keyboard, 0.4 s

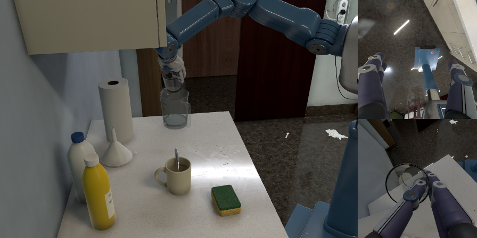R -25 469 1169, 14 74 66, 91 17 -38, 0, tips 0 14 147, 12 24 158, -12 25 158. L 608 323 506, 0 100 0, -82 0 57, 126, tips 0 75 145, 12 -74 147, -12 -74 147. Camera 707, -1 49 87, 100 3 0

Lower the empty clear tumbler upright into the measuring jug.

R> f2 k1 e1
